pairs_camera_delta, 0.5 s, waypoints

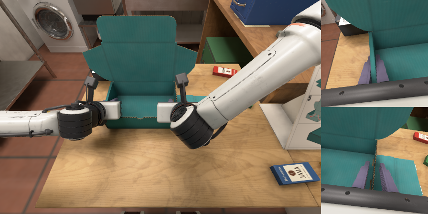R 56 -16 518, 0 -20 98, 100 1 0, 30. L -184 -22 569, 0 -22 98, 100 -1 0, 9. Base. Head 0 52. Camera 457, 0 -62 -78

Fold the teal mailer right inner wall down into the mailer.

R: position x=+76 y=-16 z=-49 rotation rx=-16.8 ry=-4.8 rz=+1.7 grip=-29 | L: position x=+1 y=+1 z=+0 rotation rx=+0.0 ry=+0.0 rz=+0.1 grip=-1 | base forward=+0 left=+0 turn_left=+0.0 | head pan=-0.1 tilt=+0.0
